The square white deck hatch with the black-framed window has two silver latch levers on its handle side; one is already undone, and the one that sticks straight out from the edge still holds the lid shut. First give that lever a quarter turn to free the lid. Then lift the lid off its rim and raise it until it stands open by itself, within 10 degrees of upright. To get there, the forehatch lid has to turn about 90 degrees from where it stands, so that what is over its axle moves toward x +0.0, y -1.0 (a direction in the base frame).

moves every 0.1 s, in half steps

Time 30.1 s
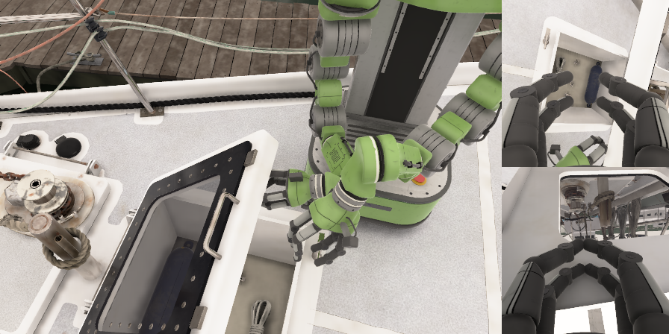C556 R499718382405530512486494401000t518492646i518505646m482505646r482492646e556726446 L530693327460586469409459503031t518524646i518477647m482476647r482524647e601685387

R425404520490512476500m500497499 L558476454498494500500
R421408521490510478500m500497499 L553478459496494499500
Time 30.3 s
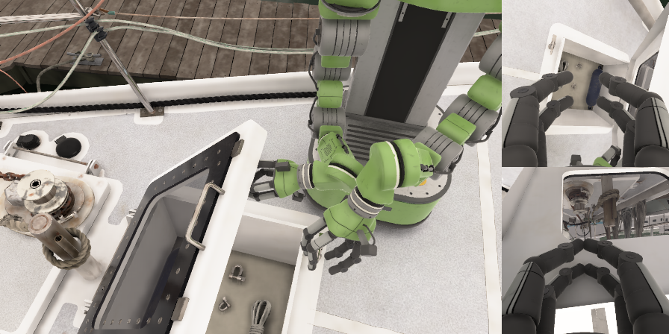C556 R492710383408537514482494402000t518492646i518505646m482505646r482492646e555724441 L536691322461586468409459502031t518524646i518477647m482476647r482524647e604684384

R418412523490510480500 L545482466
R414416524491508484500 L531486477498498498500
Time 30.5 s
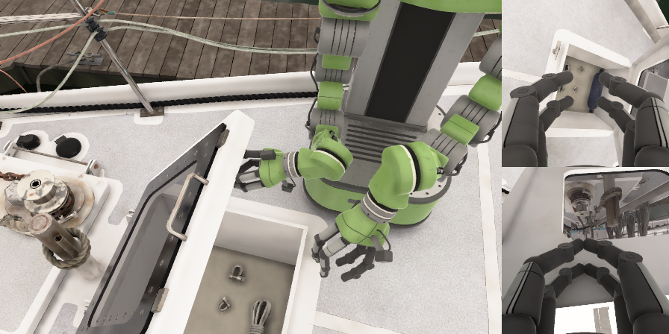C556 R485703385411543516480493402000t518492646i518505646m482504646r482492646e552721437 L541689318462586466409459501031t518524646i518477647m482476647r482524647e606684382

R412420524491508486500 L517492487
R410424525492508488500
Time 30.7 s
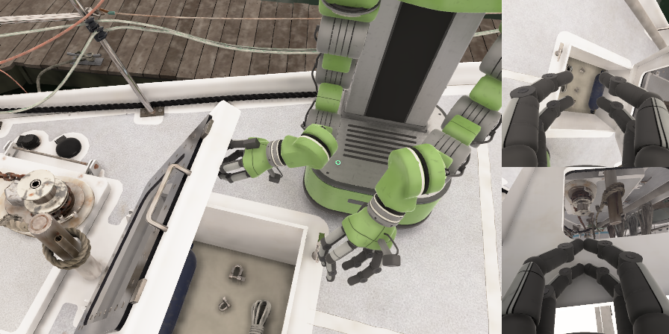C556 R476696387413546516478492403000t518492646i518505646m482504646r482492646e548718432 L543688317462586466408460500031t518524646i518477647m482476647r482524647e607683382

R407428527492506490500 L502498498498498500500
R405434528494506491500r500504498 L500498498
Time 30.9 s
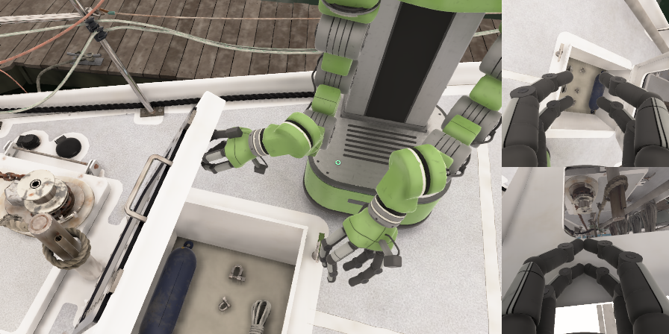C556 R467690390414549517476492403000t518492646i518505646m482504646r482492646e543715427 L543688316463586466408460500031t518524646i518477647m482476647r482524647e607683381

R403438528494504491500m500499499
R403442528494504489500
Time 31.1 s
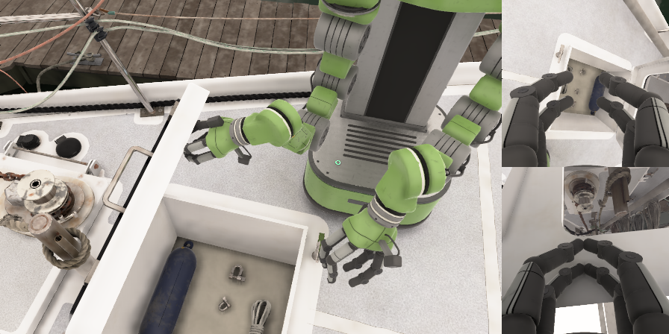C556 R458684392416551517475492403000t518492646i518505646m482504646r482492646e537711424 L543688316463586465408460500031t518524646i518477647m482476647r482524647e606683381

R401446528494502489500 L502498500
R399450527494502489500 L500498498500500498500
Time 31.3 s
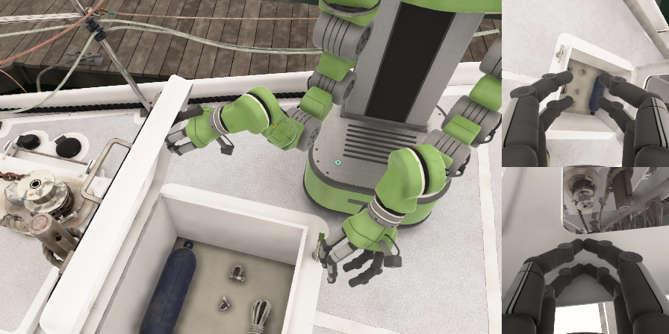C556 R448680395418555517475492404000t518492646i518505646m482504646r482492646e529706422 L543688316463586465408460500031t518524646i518477647m482476647r482524647e606683381

R401454528492500488500
R403460528492500488500
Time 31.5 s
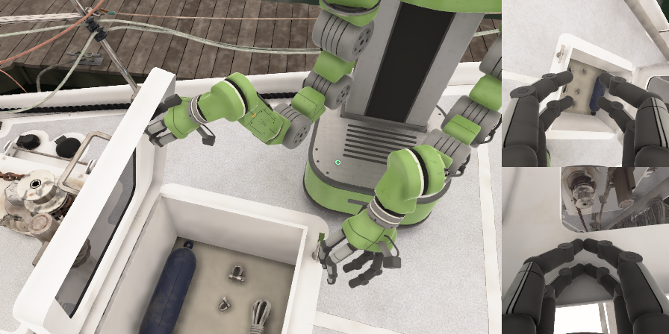C556 R438676398420558515475491404000t518492646i518505646m482504646r482492646e521701421 L543688316464587465408461500031t518524646i518477647m482476647r482524647e606682381

R407464527492500488500 L502498500
R414470524492498488500
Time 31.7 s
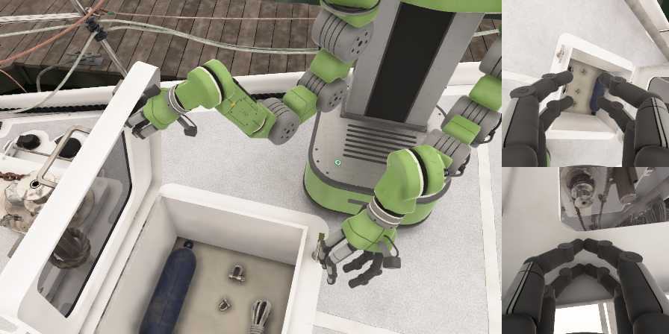C556 R429673400422561514475490404000t518492646i518505646m482505646r482492646e514696421 L543688316464587465408461500031t518524646i518477647m482476647r482524647e606682381

R422474522492498488500 L500496498
R433478518492498488500
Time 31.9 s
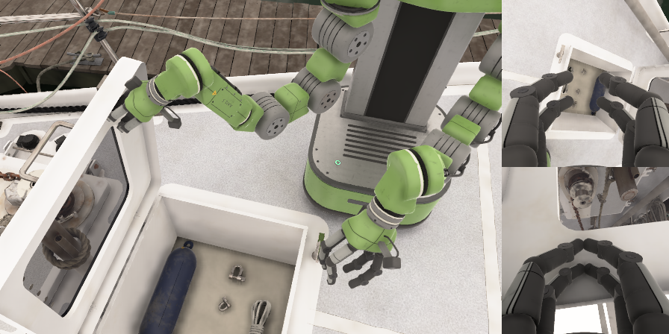C556 R421671402425565512475489404000t518492646i518505646m482505646r482492646e507691421 L543688315464587465408461500031t518524646i518477647m482476647r482524647e606682381

R442482515492498488500
R453484513494498491500
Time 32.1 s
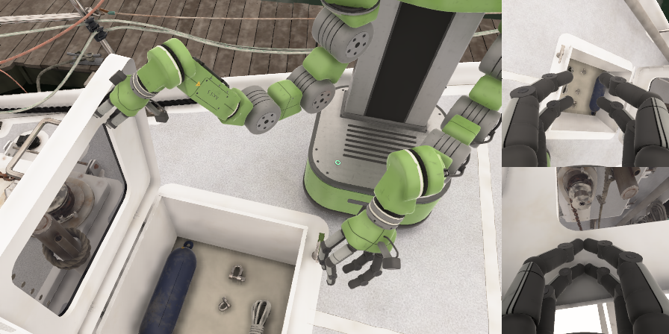C556 R415670404427568510476488404000t518492646i518505646m482505646r482492646e502687422 L542688315464587465408461500031t518524646i518477647m482476647r482524647e606682381

R461486511495498495500 L502498500
R472488507494498497500
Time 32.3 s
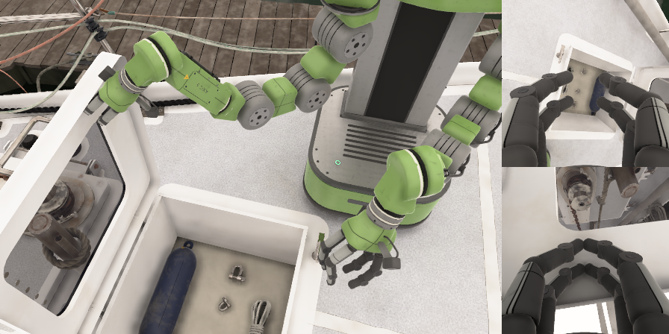C556 R411670405429570509476488404000t518492646i518505646m482505646r482492646e499684423 L542688315464587465408461500031t518524646i518477647m482476647r482524647e606682381

R482490507494498497500
R491492504
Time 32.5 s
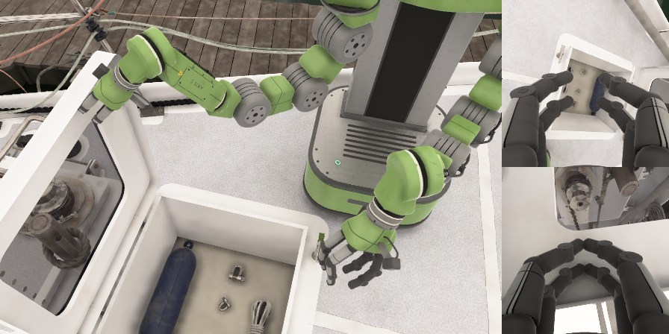C556 R408669405430571507476487404000t518492646i518505646m482505646r482492646e497683424 L542688315464587465408461500031t518524646i518477647m482476647r482524647e606682381

hold
hold
